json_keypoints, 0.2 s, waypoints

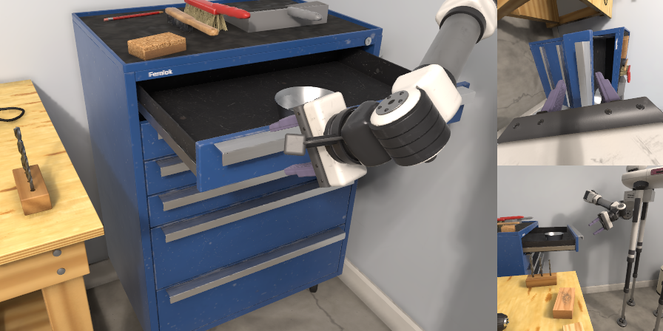R 288 507 293, 55 67 -51, 26 44 86, 56. Camera -328 404 628, 83 22 -51, 27 -96 3
{"arm": {"points": [222.2, 427.3, 353.5, 277.9, 490.4, 259.8, 297.4, 524.3, 325.2]}}

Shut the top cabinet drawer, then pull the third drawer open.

{"arm": {"points": [235.1, 425.0, 315.9, 301.7, 495.6, 235.6, 319.1, 518.4, 306.3]}}
